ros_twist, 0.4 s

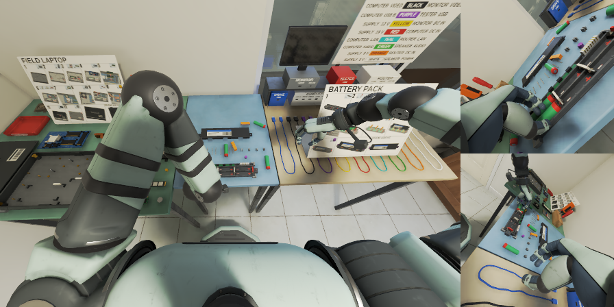R 446 -271 164, -1 1 -100, 35 94 0, 24, tips 12 21 105, 20 58 105, 5 57 105, -8 34 55. L 389 91 29, 14 1 -99, -99 -6 -14, 17, tips 12 -24 104, 20 -53 105, 5 -53 105, -9 -36 47. Base. Head 0 58. Camera 123 -2 608, 53 0 -85, 0 -100 0

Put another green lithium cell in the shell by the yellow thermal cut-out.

right_twist: {linear: {x: 0.000, y: 0.000, z: 0.000}, angular: {x: 0.00, y: 0.00, z: 0.00}}
right_gripper: {position: 0.024}
right_thumb: {thumb_x: 0.000, thumb_y: 0.000, thumb_z: 0.000}
right_index: {index_x: 0.000, index_y: 0.000, index_z: 0.000}
right_middle: {middle_x: 0.000, middle_y: 0.000, middle_z: 0.000}
right_ring: {ring_x: 0.000, ring_y: 0.000, ring_z: 0.000}
left_twist: {linear: {x: 0.000, y: 0.000, z: 0.000}, angular: {x: 0.00, y: 0.00, z: 0.00}}
left_gripper: {position: 0.021}
left_thumb: {thumb_x: 0.002, thumb_y: 0.004, thumb_z: 0.000}
left_index: {index_x: 0.000, index_y: -0.011, index_z: 0.000}
left_middle: {middle_x: 0.000, middle_y: -0.008, middle_z: 0.001}
left_ring: {ring_x: 0.000, ring_y: 0.003, ring_z: 0.010}
cmd_vel: {linear: {x: 0.000, y: 0.000}, angular: {z: 0.000}}
head: {pan: 0.00, tilt: 0.00}
